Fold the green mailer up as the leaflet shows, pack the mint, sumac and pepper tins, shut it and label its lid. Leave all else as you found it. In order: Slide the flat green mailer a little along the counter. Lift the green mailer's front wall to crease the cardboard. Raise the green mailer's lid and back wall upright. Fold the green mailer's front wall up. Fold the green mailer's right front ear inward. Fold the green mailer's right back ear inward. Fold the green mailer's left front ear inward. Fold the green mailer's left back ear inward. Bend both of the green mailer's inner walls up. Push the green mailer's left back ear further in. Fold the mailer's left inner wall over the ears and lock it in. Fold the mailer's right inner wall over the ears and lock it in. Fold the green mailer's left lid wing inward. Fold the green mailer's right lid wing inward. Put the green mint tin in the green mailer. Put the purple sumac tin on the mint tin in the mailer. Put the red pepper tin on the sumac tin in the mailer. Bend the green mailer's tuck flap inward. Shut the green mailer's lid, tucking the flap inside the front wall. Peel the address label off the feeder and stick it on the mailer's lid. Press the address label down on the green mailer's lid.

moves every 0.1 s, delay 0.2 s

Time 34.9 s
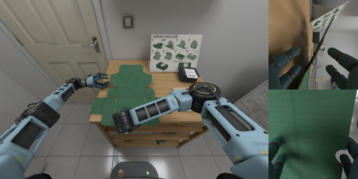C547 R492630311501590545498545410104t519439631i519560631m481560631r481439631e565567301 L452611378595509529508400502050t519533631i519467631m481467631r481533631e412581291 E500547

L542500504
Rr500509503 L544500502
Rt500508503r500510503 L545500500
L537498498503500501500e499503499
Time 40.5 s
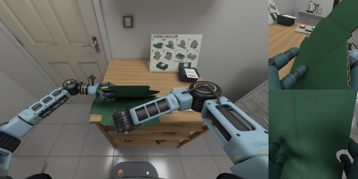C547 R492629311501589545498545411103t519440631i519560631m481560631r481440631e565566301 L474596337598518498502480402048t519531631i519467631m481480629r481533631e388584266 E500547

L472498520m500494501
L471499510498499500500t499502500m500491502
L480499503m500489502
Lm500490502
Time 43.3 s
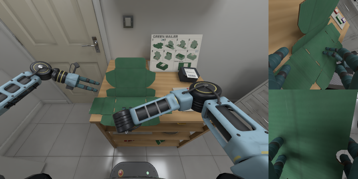C547 R492629311501590545498545410104t519440631i519560631m481560631r481440631e565566301 L445591342578561513556442441087t518552631i519448631m481448631r481552631e380566262 E500547

Rt499508502 L493489489463470529500
L499493491470462523500e511487524
Rr500512503 L507498494480452516500
L513503496489444511500
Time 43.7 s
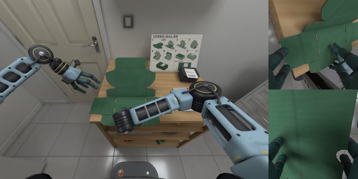C547 R492629311501589545498545411104t518440631i519560631m481560631r481440631e565566301 L442588338550587504586451488088t518552631i519448631m481448631r481552631e382561269 E500547

L516506497493441508500
L518506498494439507500
Rt500507502 L519507498494439506500
L519507499493439504500
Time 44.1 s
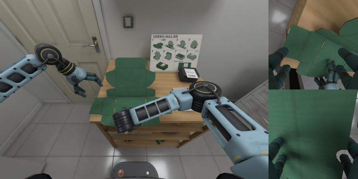C547 R492629311501589545498545411103t518440631i519560631m481560631r481440631e565566301 L445589337531594516581465548088t518552631i519448631m481448631r481552631e382558271 E500547

L518507499492439503500
L518507500492438501500
Rt501508502 L518506500492438500500e525501530
L518506500492438499500e526499529
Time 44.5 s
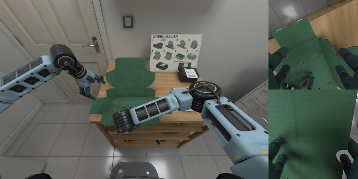C547 R492629311501589545498545411104t518440631i519560631m481560631r481440631e565566301 L450592337512597523532475591088t518552631i519448631m481448631r481552631e386559277 E500547

L518507500492439498500
L517507500492439497500
L517507500493439495500e521498519
L517507500494438494500e517496515
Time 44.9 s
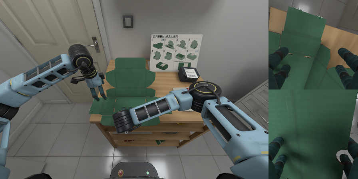C547 R492629311501589545498545411103t519440631i519560631m481560631r481440631e565566301 L456594337499599517465484592088t518552631i519448631m481448631r481552631e394559286 E500547

L517507500496438493500e513497511
L516507500497439492500
L516508500498440492500
L520514502499454493500
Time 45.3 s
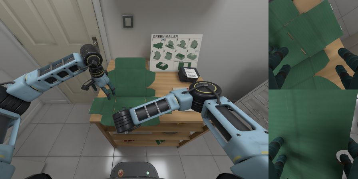C547 R492629311501589545498545411103t519440631i519560631m481560631r481440631e565566301 L461596337497600508413493549088t518552631i519448631m481448631r481552631e400558291 E500547

Rt500507501r500511503 L526522504499473496500
L530528506
L532532507
L533532507
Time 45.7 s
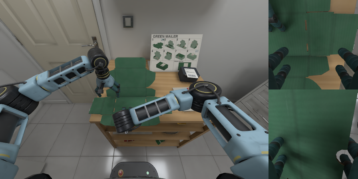C547 R492629311501589545498545411103t519440631i519560631m481560631r481440631e565566301 L468601337500600506400500503088t518552631i519448631m481448631r481552631e404561293 E500547

L532532506
R502499499r500512503 L525529505
R502491499 L515525502
R506486498498500500500t500507502 L507522501
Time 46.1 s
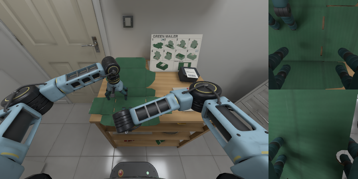C547 R492629311501590545498545411103t519440631i519560631m481560631r481440631e565566301 L478611339500600505400500502088t518552631i519448631m481448631r481552631e412565297 E500547

R512483495500500500500 L502520499
R516483494t500497500r500503501 L500519498
R519484494502500500500t500494499r500493498 L500519498e501512497
R520484495503500500500t500494499r500490498 L500514499e501511497
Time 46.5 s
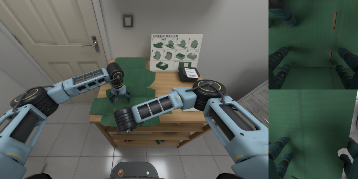C547 R494625309500590544498544410097t519447633i519560631m481560631r481450634e567564301 L480619340500600505400500502088t518552631i519448631m481448631r481552631e415568297 E500547

R519485495r500491498
R514489497502500500500r500495498
R508494499
Lt501500501
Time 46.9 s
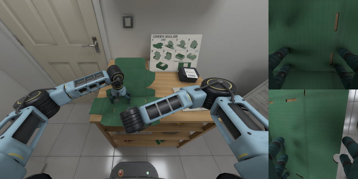C547 R500620309500589546498546411103t519441632i519560631m481560631r481441632e572562301 L480621340500600505400500502088t518552630i519448631m481448631r481552631e415571297 E500547

hold
Li500499501
Lt500499501
Rt500508500i500491500m500491500r500510501
R500501501t500511500i500488500m500489500r500513501 Lt500499501
R501502502500500499500t500510500i500489500m500489500r500512500
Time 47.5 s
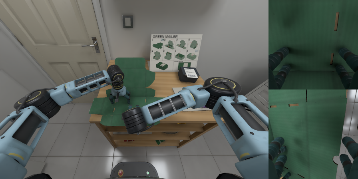C547 R501619308500588547498547412103t519440632i519560631m481560631r481440631e574561301 L480621340500600505400500503088t519553631i519449631m481448631r481552631e415571298 E500547

R501503503t500510500i500502500m500489500r500510500 Li500498501
R501501505t500510499m500489499r500510499
R501496506t500510500m500489500r500511500
R501491506t500511500m500502500r500511500
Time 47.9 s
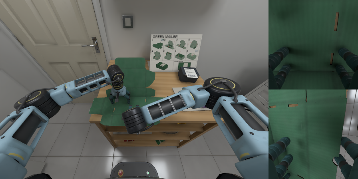C547 R501619309501588547498547412085t519453632i519554631m481548631r481453631e574561301 L480621341500600505400500502088t518552631i519448631m481448631r481552631e415571298 E500547

R500487506t500512500r500512500
R500486506t500512500r500512500
R500486505t500512500i500498501m500499501r500512500
R500485505t500503499i500495501m500496500r500503499 Lt501499501i500498500
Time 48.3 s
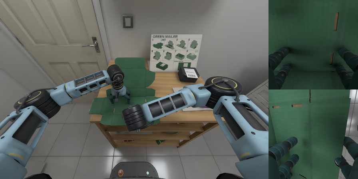C547 R501617310501588547499547412076t519466632i519559631m481551631r481466631e575560301 L480621341500600505400500502088t518552631i519448631m481448631r481552631e415571298 E500547

R500484507t500506497i500480503m500480501r500512496
R500483508t500514494i500462502m500463498r500525490
R500484510502501500500t500524489i500447495m500448490r500536481
R500486512504501500500t500518492i500455493r500528485 Lt500499500
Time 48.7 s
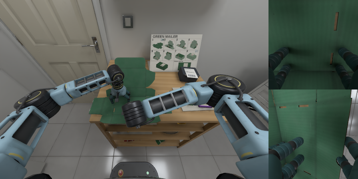C547 R501613311501588547499547412067t519476630i519559631m481552631r481476630e575558301 L480621341500600505400500502088t519552631i519448631m481448631r481552631e415571298 E500547

R500487513506501500500t500521492i500463484m500459482r500524487 Li500502500m500503500r500497500
R500487514507500500500t500487509i500514501m500508503r500476514 Lt500495501i500509501m500509501r500491501
R500488515507500500500t500481509i500507502m500506504r500473515 Lt500494501i500510501m500510501r500490501
R500491516507500500500t500477508i500506503m500505503 Lt500495500i500507501m500505500r500495500
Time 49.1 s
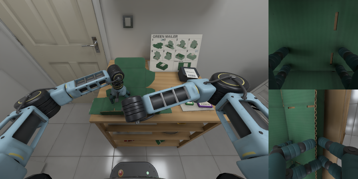C547 R502608314501587549498549413001t519497622i519514629m481515628r481507616e576555301 L480621341500600505400500502088t519552631i519448631m481448631r481552631e416571298 E500547

R500496517507500500500t500490502 Lt500496500i500505501m500500499r500501500
R500501518507500500500t500499500i500498501m500498500e500495500 Li500504501m500498500r500503500
R500504518508500500500i500497500 Lt500497501i500503501m500497500r500504500
R500506518508500500500t500502500i500496500m500497500 Lt500498501m500496500r500505500
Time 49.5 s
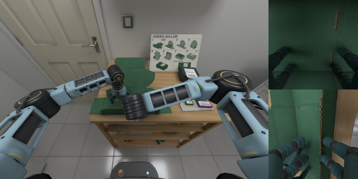C547 R502605319501583555499555417031t519477632i519524632m481522631r481482631e576554301 L480621341500600505400500502088t519552630i519448631m481455632r481544632e415571298 E500547

R500509517507500500500i500495499m500496500r500499500 Li500502501
R500511516505500500500i500495499
R500514516 Li500501501m500498500r500503500
R500514513i500497499m500495499 Lt500499501
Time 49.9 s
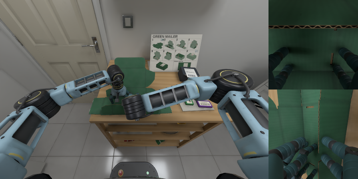C547 R502607325501578562499562422027t519480631i519523632m481523632r481481631e575553301 L480621341500600505400500502088t519553631i519448631m481451632r481548632e415571298 E500547

R500511508i500500499m500495499
Ri500501500m500495499
hold
Ri500503501
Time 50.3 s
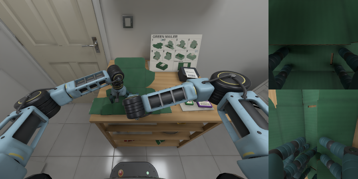C547 R501610328501577564499564423022t519480631i519518631m481521631r481480631e576555302 L480621341500600505400500502088t519552631i519448631m481450632r481550632e415571298 E500547

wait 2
Ri500504501m500496501r500501500
hold
Ri500505501
hold
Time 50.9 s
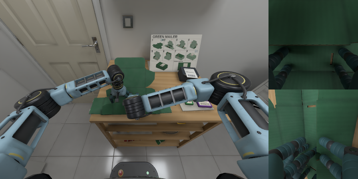C547 R502610329501577564499564423022t519480631i519518630m481520631r481479631e576555302 L480621341500600505400500501088t518552631i519448631m481450632r481550632e415571298 E500547

Ri500504501
R500502501
R500493490499501499500
R500486478495501499500r500502500
R501484466490501499500i500499500m500498500r500501500
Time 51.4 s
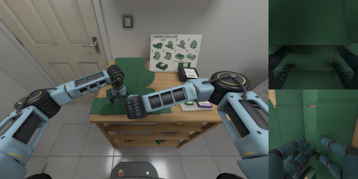C547 R502610328501577563499563423025t519480631i519521631m481519631r481480631e576555301 L480621341500600505400500502088t518552631i519448631m481450632r481550632e415571298 E500547

R501482460486501499500i500498500m500499500r500499500
R500476463485500499500m500501500r500499500
R500473471487500499500i500498500
R500479482m500502500
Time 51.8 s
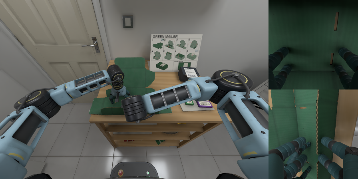C547 R502605317501584555498555416026t519480631i519522632m481517631r481480631e576553301 L480621341500600505400500502088t519552631i519448631m481450632r481550632e415571298 E500547

Rm500502500
hold
hold
hold
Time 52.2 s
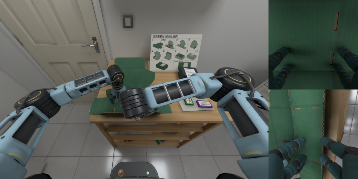C547 R502599311502588547499547412024t519480631i519520631m481519631r481480631e575551301 L480621340500600505400500502088t519552631i519448631m481450632r481550632e415571298 E500547

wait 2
R509500497492510510500t500506500i500494500m500494500r500505500
R518500495484519519500
R527500493479526526500t500506500i500494500m500494500r500505500e558520479
R530501493476529529500t500506500i500494500m500494500r500505500
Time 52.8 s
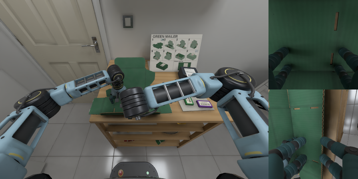C547 R502599311501589545496545411022t519481631i519519632m481519632r481481631e576552301 L480621340500600505400500502088t519552631i519448631m481450632r481550632e416571298 E500547

R530501492476530529500t500506500i500494500m500494500r500505500
R530502492475531529500t500506500i500494500m500494500r500505500
R530504492474531528500t500506500i500494500m500494500r500505500
R531508492473530527500t500505500i500494500m500495500r500505500
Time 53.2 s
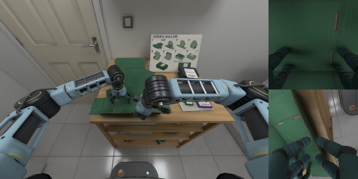C547 R510599307482595525458516411006t519489631i519512632m481511632r481487631e595559292 L480621340500600505400500502088t519553631i519448631m481450632r481550632e415571297 E500547

R531511492472530527500r500505500
R530513493471530526500t500503499i500496498m500497499r500502499
R530514493471530526500t500504498i500493497m500494498r500505498
R529515493471530525500i500494497m500495498r500504498
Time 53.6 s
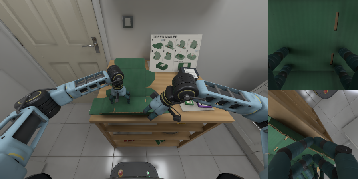C547 R520601304458590508432474432000t519494632i519507632m481506632r481492632e613565274 L480622340500600505400500502088t519553631i519449631m481450632r481550632e415571297 E500547

R530516492471530525500t500504498i500493497m500494497r500505498
R529518492472529524500
R525529494478523522500t500505498i500493497r500506498
R520538496485515517500t500504498
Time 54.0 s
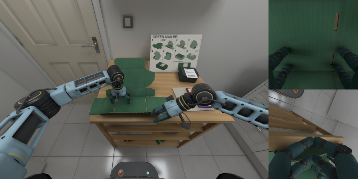C547 R529606301434575499428436471000t519494632i519507632m481505632r481492631e624562253 L480622341500600505400500502088t519553631i519449631m481450632r481550632e415571298 E500547

R513534498492508511500
Rr500505498
hold
Ri500494497
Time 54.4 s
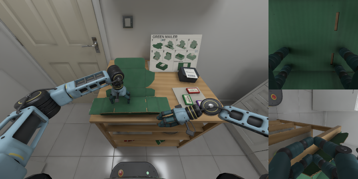C547 R536615300419558501442419500000t519495631i519507632m481505631r481492631e626559243 L480622341500600505400500502088t519553631i519449631m481450632r481550632e415571298 E500547

Rt500503498
hold
Rm500495497
Rr500504498
R498500499
Rt500503499i500495498m500495498
Rr500504498
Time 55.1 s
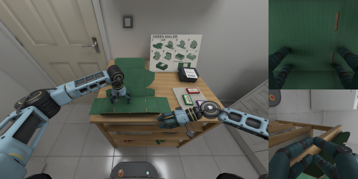C547 R536617299418557501443418501000t519494631i519506631m481505631r481492631e627560243 L480622341500600505400500502088t519553631i519449631m481450632r481550632e415571298 E500547

Rm500496498
hold
Ri500496498
Rt500503498
R498499505t500502498
R498499514r500503498
R497499523500499500500t500502499
R497499527i500496498
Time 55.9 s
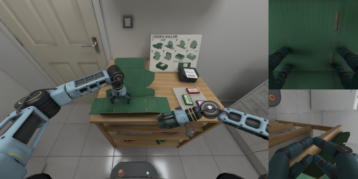C547 R536617300418557501443418501000t519494630i519506631m481505631r481492631e627560243 L480622341500600505400500502088t519553631i519449631m481450632r481550632e415571298 E500547

R496499529
R495500528
R493500528
R490500528
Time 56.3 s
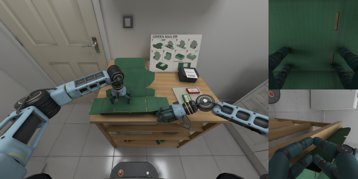C547 R536617308418557500443418501000t519493630i519506631m481505631r481492630e625564249 L480622341500600505400500502088t519553631i519449631m481450632r481550632e415571298 E500547

R486500526e489512524
R483500525i500497498e489509524
R480500522
R478499521
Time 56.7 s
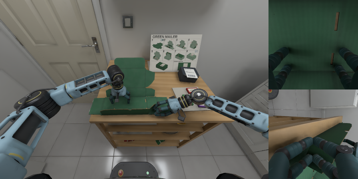C547 R533617317418557500443418501000t519493630i519506631m481505630r481492630e622569256 L480621341500600505400500502088t519553631i519449631m481450632r481550632e415571298 E500547

R476499518
R474500515
R473500511m500497498
R471500507t500502499
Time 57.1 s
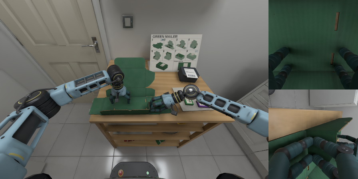C547 R526617324418557500443418501000t519493630i519506630m481505630r481492630e618572264 L480621341500600505400500502088t519553631i519449631m481450632r481550632e415571298 E500547

R470500502
R471500496r500503499
R477500493m500497499
R486500494
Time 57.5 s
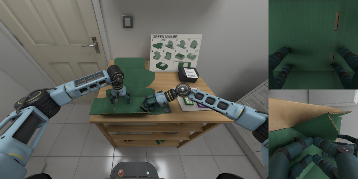C547 R517617326418557500443418501000t519493630i519506630m481505630r481492630e614574270 L480621340500600505400500502088t519553631i519449631m481450632r481550632e415571297 E500547

hold
hold
R507500502
R522500507
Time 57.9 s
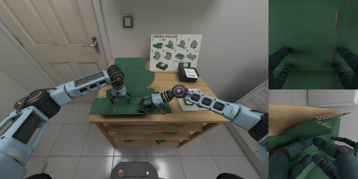C547 R513617325418557501443418501000t519493630i519506630m481505630r481492630e612575272 L480621340500600505400500502088t519553631i519449631m481450632r481550632e415571297 E500547

R536500512
R544498514i500497499
R545497517501500500500
R543496521503500500500
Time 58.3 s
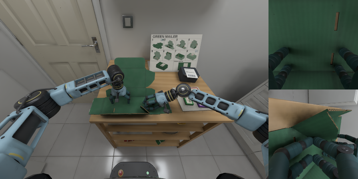C547 R521617327418557501443418501000t519493630i519506630m481505630r481492630e614574270 L480621340500600505400500502088t519553631i519449631m481450632r481550632e415571298 E500547

R538496527506500500500
R533497534510500500500m500496498
R529497539513500500500
R527497541515500500500
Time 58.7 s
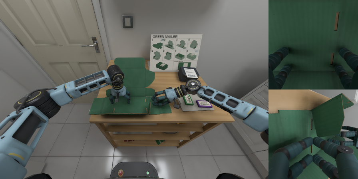C547 R535615334418557503443418497000t519493630i519506630m481505630r481492630e616572266 L480621341500600505400500502088t519553631i519449631m481450632r481550632e415571298 E500547

R521498544513500499500r500504499
R513500546
R505501549
R501502551
